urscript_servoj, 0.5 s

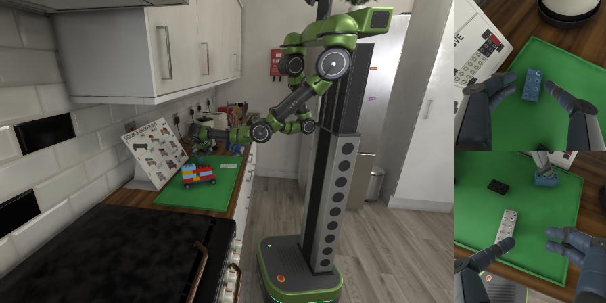R joints -6 -27 129 36 -71 66, 428 -138 975, 67 -3 -74, 16 -97 18, 43, tips 0 -31 130, 12 30 131, -12 29 131. L joints -23 36 54 48 -100 23, 614 -163 974, 24 -61 -76, -97 -22 -13, 45, tips 0 32 145, 12 -30 147, -12 -31 147. Torso joints 729. Base. Camera 558 1092 1460, -8 -93 -35, -100 9 0
servoj([-0.1038, -0.4667, 2.2484, 0.6292, -1.2435, 1.1484]) # right
rq_move(167) # right
set_thumb([0.000, -0.031, 0.130]) # right
set_index([0.012, 0.030, 0.131]) # right
set_middle([-0.012, 0.029, 0.131]) # right
servoj([-0.4008, 0.6322, 0.9407, 0.8327, -1.7422, 0.3978]) # left
rq_move(164) # left
set_thumb([0.000, 0.032, 0.145]) # left
set_index([0.012, -0.030, 0.147]) # left
set_middle([-0.012, -0.031, 0.147]) # left
set_torso([0.729])
set_base([0.000, 0.000, 0.0000])

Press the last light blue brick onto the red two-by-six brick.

servoj([-0.1032, -0.4669, 2.2482, 0.6302, -1.2436, 1.1475]) # right
set_middle([-0.012, 0.030, 0.130]) # right
servoj([-0.4074, 0.6667, 0.8734, 0.8237, -1.7473, 0.3553]) # left
set_thumb([0.000, 0.031, 0.146]) # left
set_index([0.012, -0.030, 0.146]) # left
set_base([0.000, 0.000, -0.0003])
